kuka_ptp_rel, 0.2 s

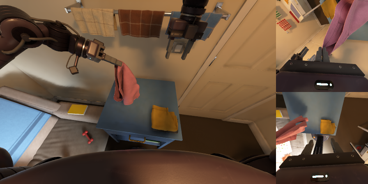R joints 153 16 -141 86 -77 68 -42, 482 -166 486, -12 8 -99, -1 -100 -7, 60. L joints 92 64 -69 114 -54 35 122, 469 76 460, 9 -83 -55, 67 46 -59, 2. Torso joints 801. Base. Camera 130 0 704, 60 -1 -80, -2 -100 0

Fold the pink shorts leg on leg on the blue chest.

R: PTP_REL {A1 0.36, A2 2.66, A3 -1.49, A4 1.57, A5 0.82, A6 -0.06, A7 5.93}
L: PTP_REL {A1 1.52, A2 -0.92, A3 0.14, A4 -1.34, A5 -3.35, A6 0.67, A7 4.16}
L: GRIP(4.4)
SET_torso({t1 -1.3})
